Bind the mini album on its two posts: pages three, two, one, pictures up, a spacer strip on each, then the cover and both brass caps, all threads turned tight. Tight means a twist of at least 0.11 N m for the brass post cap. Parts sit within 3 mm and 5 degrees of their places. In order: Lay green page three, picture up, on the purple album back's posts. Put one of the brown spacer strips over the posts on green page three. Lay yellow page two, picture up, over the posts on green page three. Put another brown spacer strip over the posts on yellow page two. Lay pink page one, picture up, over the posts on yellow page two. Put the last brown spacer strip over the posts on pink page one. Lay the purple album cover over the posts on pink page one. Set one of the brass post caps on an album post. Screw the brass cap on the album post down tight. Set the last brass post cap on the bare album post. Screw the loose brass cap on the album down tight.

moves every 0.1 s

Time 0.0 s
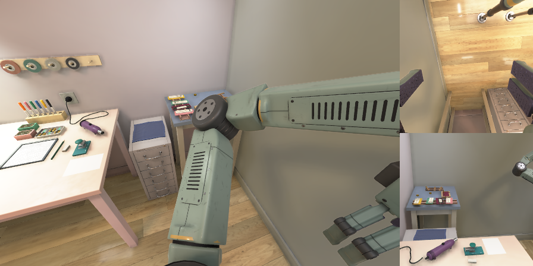C537 R571569273500600500403500478120e512547328

hold
B502499500
B507498501
B514496501
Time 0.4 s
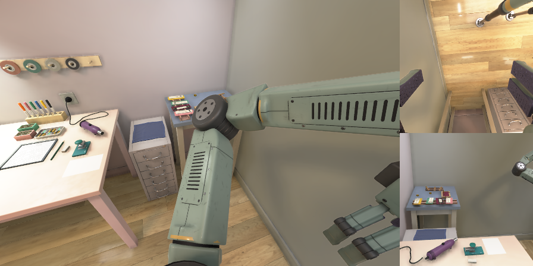C537 R571569273500600500403500478120e512547328

B522493502
B530490502
B537488503
B543487504
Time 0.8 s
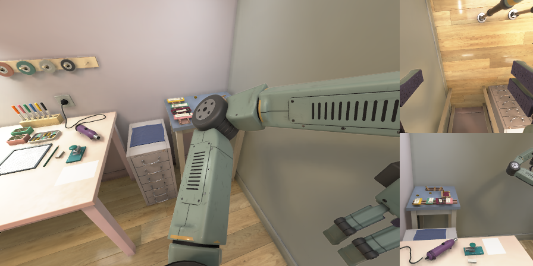C537 R571569273500600500403500478120e512547326

B549485505
B554483505
B559481505
B563480505
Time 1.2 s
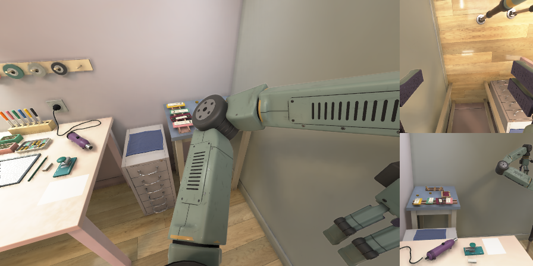C537 R571569273500600500403500478120e512547328

B566480506
B570479506
B570478506
B572477506
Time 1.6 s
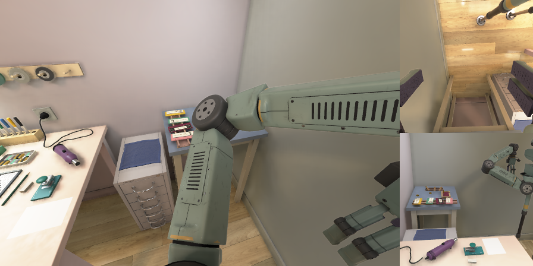C537 R571569272500600500403500478120e512547324

B571478507
B573478507
B571478506
B568479505
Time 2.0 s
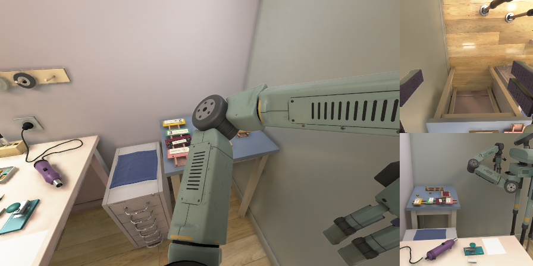C537 R571569272500600500403500478120e512547324

B565479506
B562480506
B559482505
B553484504
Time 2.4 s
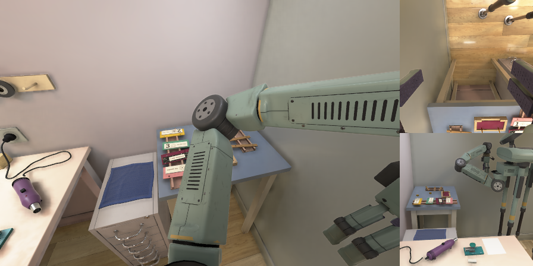C537 R571569272500600500403500478120e511547325

B548485504
B541487504
B535489503
B528491503
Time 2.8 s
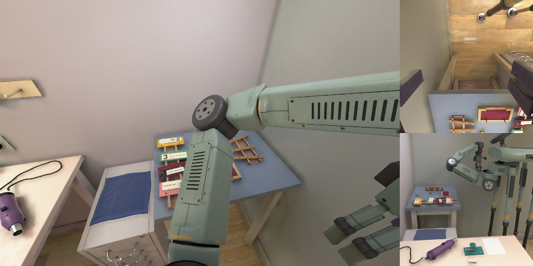C537 R571569272500600500403500478120e512547327

B522493502
B514495501
B506498500
hold
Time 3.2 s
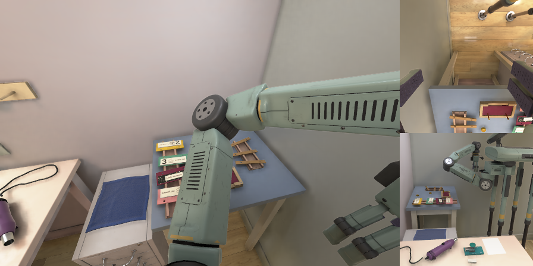C537 R571569272500600500403500478120e512547328

hold
hold
hold
R494502506500497500460e484495500
R486505513500494500460e468492501
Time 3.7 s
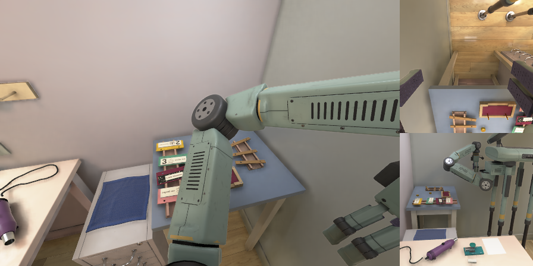C537 R571569273500600500403500478120e510546328

R475508522500489500460e448490500
R469510528500486500460e439495498
R463513534500483500460e434504497
R461514537500482500460e430503490
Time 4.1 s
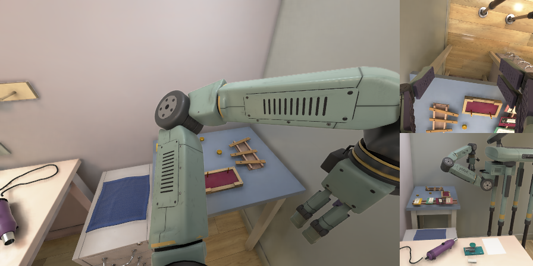C537 R559574284500600500409500459090e486545328

R460514537500482500460e433507487
R459513537500481501463e435505480
R460513537500481501500e439505476
R461513537500482501500e445506474
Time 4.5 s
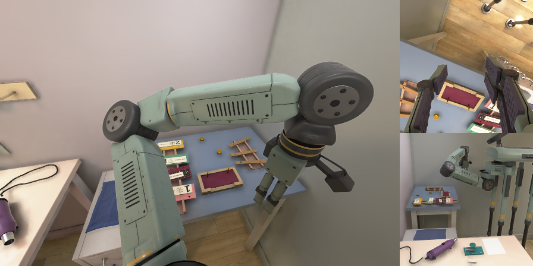C537 R544579297500600500421500439058e459547320

R461514537500482500500e448502468
R460514537501482500500e453504468
R460513536501482501500e458501466
R460513537501482501500e463499465
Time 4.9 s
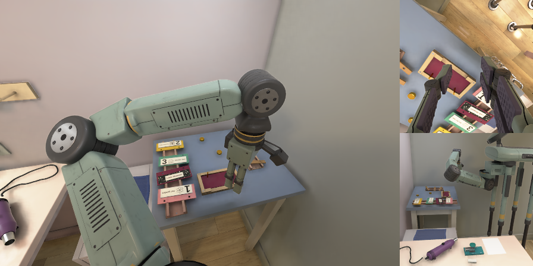C537 R526585315500600500442500419044e439549307

R461514537500482500500e471503470
R460514537501481500500
R460514537501481500500
R460514537501482501500
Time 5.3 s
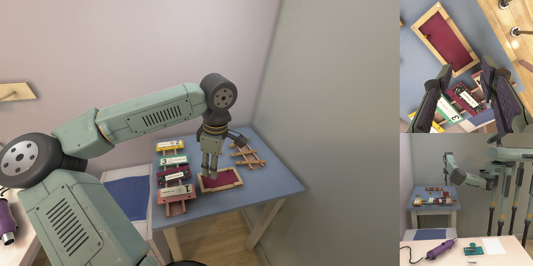C537 R509591330501600500465500406044e428552296

R461513537500482501500e488499482
R462513537500482501500e491490481
R461513537501482501500e493493485
R462514536501482500500
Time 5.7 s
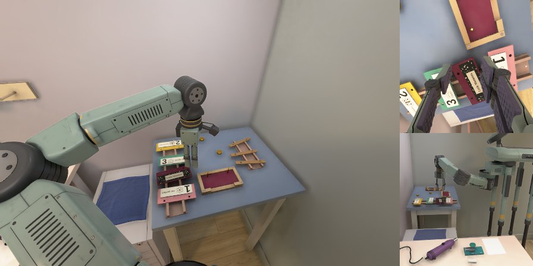C537 R493597345500600499491499400044e424551290

R463513535501483500500
R467512532501484500500
R474509526501488501500
R484506517501492501500
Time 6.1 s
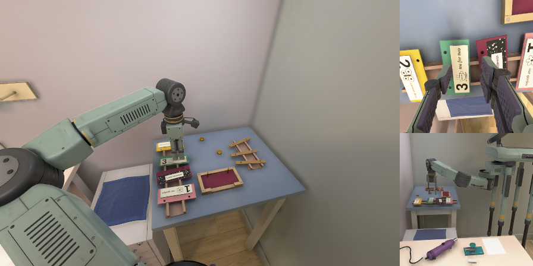C537 R479602358500600499513499401044e422554289

R493502509
R498501503
R500500501500500500500
R501500500
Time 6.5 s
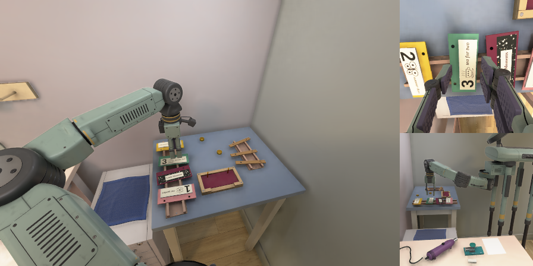C537 R477602360500600500516500401044e422554289

R500501500
R498506499
R494512498
R492517497
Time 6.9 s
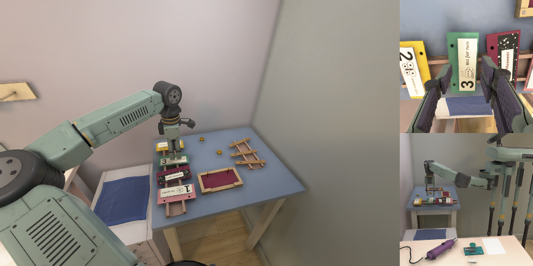C537 R476605360500600500516500401044e422556288

R492518497
R495516498
R497512499
R499509500
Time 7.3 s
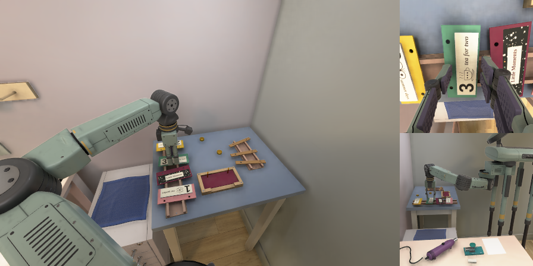C537 R474611359500600500516500401044e420559287

R500508500
R500506500
hold
hold
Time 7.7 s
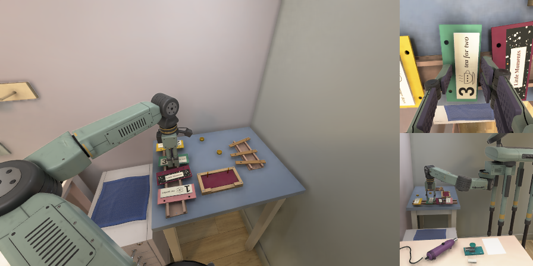C537 R473614359500600500516500401044e419560287

R500500500500500500481
hold
hold
hold
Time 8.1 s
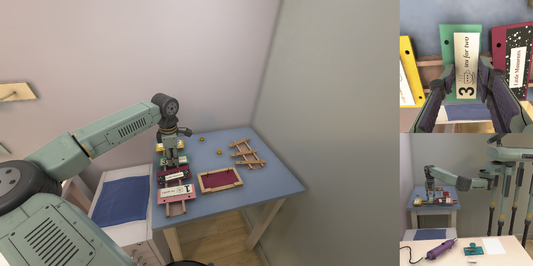C537 R473613359500600500516500401034e419560287

hold
hold
R500499500
R500492500
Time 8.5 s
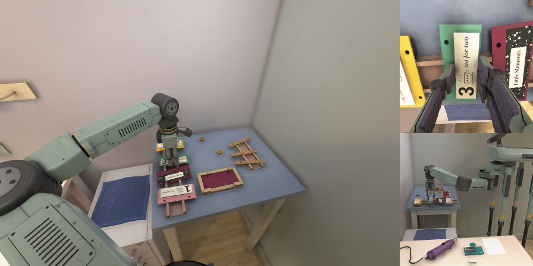C537 R473613359500600500516500401033e419560287

R502483499
R510473495500499500500
R521470490
R533479483500499500500
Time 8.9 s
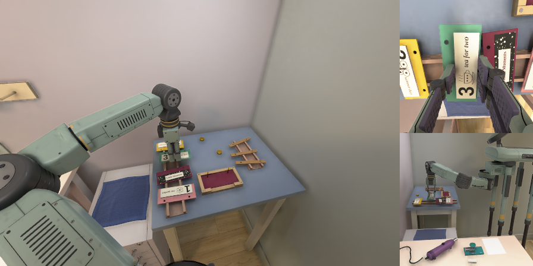C537 R477604357500600500517500401033e421555287

R543490478500498500500
R548496475500498500500
R549497475499498500500
R550498474499498500500
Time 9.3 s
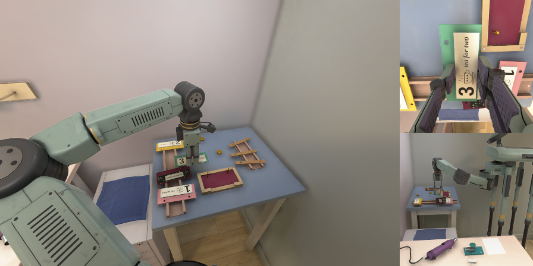C537 R494601348500600500519500402033e426549291

R548498476500498499500
R545498477500498499500e518492519
R541498479499498499500e517506525
R532501484e514511523
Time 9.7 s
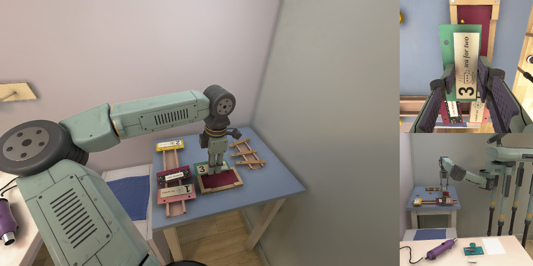C537 R515600337499600500522500403033e433547300

R521505490500499499500
R510509495
R504510498
R501507500
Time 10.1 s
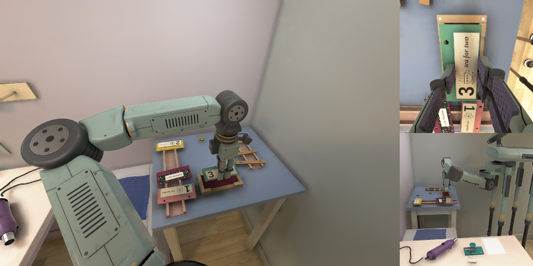C537 R521603334500600500523500403033e436549304

hold
hold
hold
R500503500
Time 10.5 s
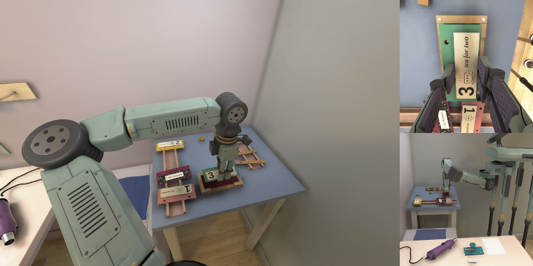C537 R521604334500600500523500403033e436549304

R500506500
R500507500
R500507500
R500506500
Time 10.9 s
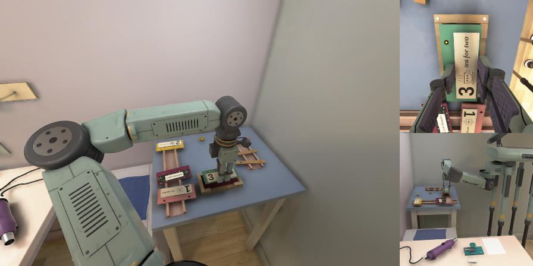C537 R521606334500600500523500403033e436550304

R500505500
R500504500
R499503499
R499502499
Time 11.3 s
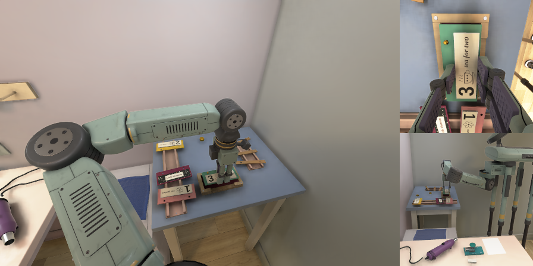C537 R521608334500600500523500403033e435551305

R500502500
hold
R500501500
hold
hold
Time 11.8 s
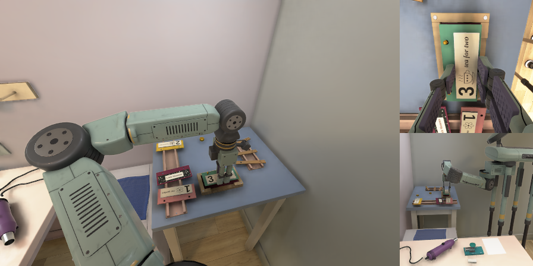C537 R521609334500600500523500403033e435551305

R500503500
R500507500
R500509500
R500510500
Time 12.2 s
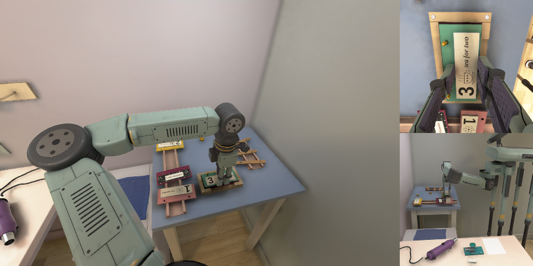C537 R521612334500600500523500403033e435552305

R500508500
R500506500500500500510
R500503500500500500508
hold
